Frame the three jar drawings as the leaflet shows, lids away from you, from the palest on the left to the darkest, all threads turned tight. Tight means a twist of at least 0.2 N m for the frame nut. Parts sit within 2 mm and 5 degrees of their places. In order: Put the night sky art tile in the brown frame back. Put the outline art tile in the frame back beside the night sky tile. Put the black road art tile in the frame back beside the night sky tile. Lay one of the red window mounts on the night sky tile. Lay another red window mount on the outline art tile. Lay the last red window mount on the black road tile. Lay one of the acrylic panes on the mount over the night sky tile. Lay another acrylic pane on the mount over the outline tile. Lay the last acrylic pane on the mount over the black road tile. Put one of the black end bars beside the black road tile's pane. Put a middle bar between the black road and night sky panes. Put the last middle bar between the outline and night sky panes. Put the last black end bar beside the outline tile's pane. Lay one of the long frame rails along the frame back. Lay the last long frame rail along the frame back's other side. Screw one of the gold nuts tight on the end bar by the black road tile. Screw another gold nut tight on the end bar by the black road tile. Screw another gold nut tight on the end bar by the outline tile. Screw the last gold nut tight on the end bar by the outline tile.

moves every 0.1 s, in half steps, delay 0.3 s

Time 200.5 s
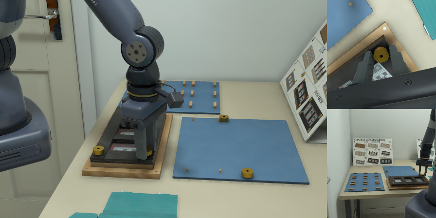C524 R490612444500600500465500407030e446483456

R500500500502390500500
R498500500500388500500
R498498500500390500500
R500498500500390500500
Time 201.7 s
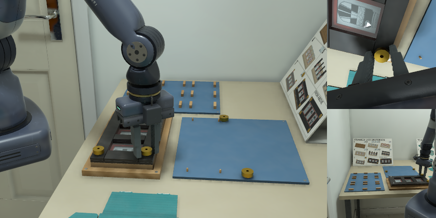C524 R490612444500600500585500552030e446483456

R500500500500536500500
R500500500500576500500
R500500500500600500500
R500500500500608500500
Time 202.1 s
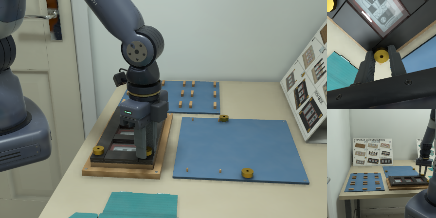C524 R490612444500600500555500583024e446483456

R500500498500612500500
R500500498498612500500
R500498498498612500500
R500498498500612500500
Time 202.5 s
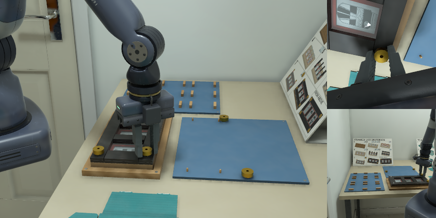C524 R490612444500600500595500531024e446483456

R498498498500610500500
R498498498498610500500
R498498500498610500500
R498498500500610500500
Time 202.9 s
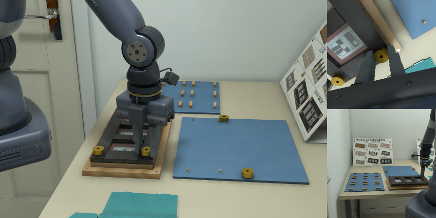C524 R490612444500600500587500450024e446483456

R498498500500612500500
R498498500500610502500
R498498500500610502500
R498498500500612500500
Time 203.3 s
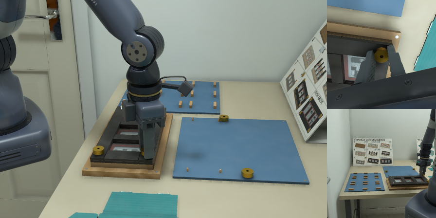C524 R490612444500600500522500402024e446483456

R498498500498612500500
R498498500498612500500
R498498500500610500500
R500498500500610500500
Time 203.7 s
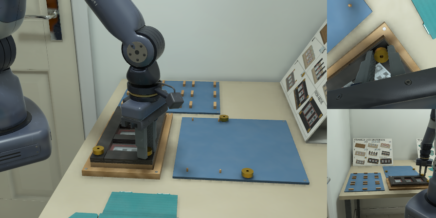C524 R490612444500600500434500425024e446483456

R500498500500612500500
R500498500500612500500
R500498500500612500500
R500498500498612500500
